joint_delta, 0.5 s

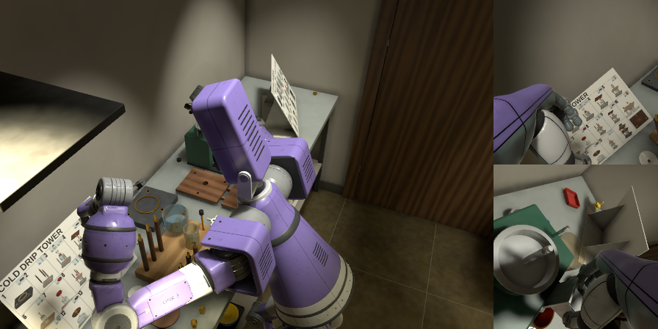R joints 98 52 -51 40 29 -103 58, 478 -615 192, -37 13 -92, 0 -99 -14, 23, tips 15 27 124, 24 65 125, 6 65 125, -10 43 56. L joints 104 59 -26 123 83 -114 43, 418 250 440, 1 0 -100, -99 15 -1, 43, tips 15 -18 124, 24 -75 126, 6 -76 125, -10 -40 66. Torso joints 422. Base. Camera -234 834 1313, 29 -71 -64, -92 -38 1

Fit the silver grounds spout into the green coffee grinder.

R473511491560478491547485t502518494i499492497m499491496r500500500 L500500500499500500499499t500499500i500501500r500500500 B500500500
